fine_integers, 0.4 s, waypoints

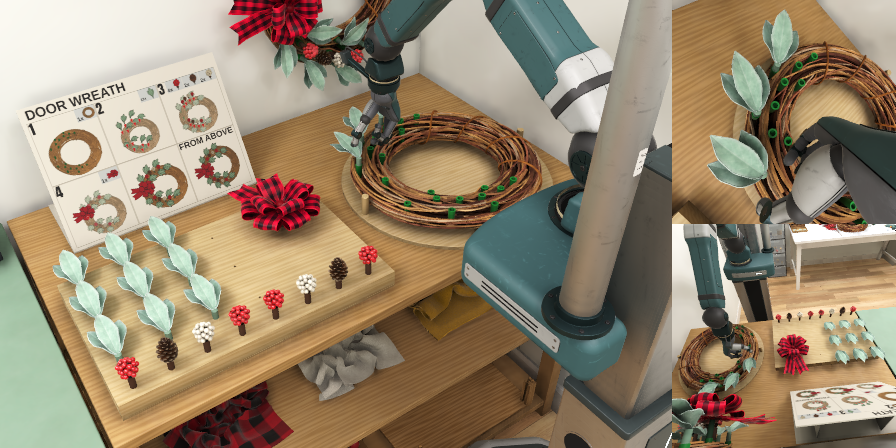R 625 15 80, -3 60 -80, 4 -80 -60, 26, tips 16 13 123, 18 65 106, 6 43 71. Base. Camera -433 761 940, 65 -41 -64, -55 -83 -3
62512,1525,8032,-24949,-676,167,2648,1563,1298,12317,1762,6550,10620,622,4344,7134,0,0,0

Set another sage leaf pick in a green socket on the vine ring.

62207,1909,11669,-24953,-685,200,2046,1700,2063,10613,1755,6747,10751,620,4343,7405,13,0,0
